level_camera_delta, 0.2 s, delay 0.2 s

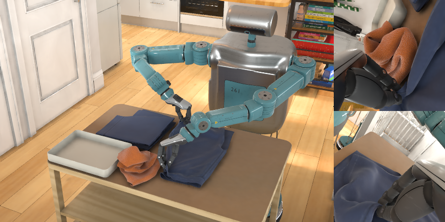R 84 949 1680, 17 98 3, 85 -13 -51, 0, tips 14 34 124, 21 47 124, 4 46 125. L -5 993 1401, -18 90 -40, 98 13 -15, 0, tips 15 -37 126, 23 -51 126, 5 -50 127. Base. Camera 1829, 0 47 88, 100 0 0

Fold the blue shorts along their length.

R496522468501500503501t502514496i499492496m501496498 L500500500t501480493i497512495m500508496 B500500500
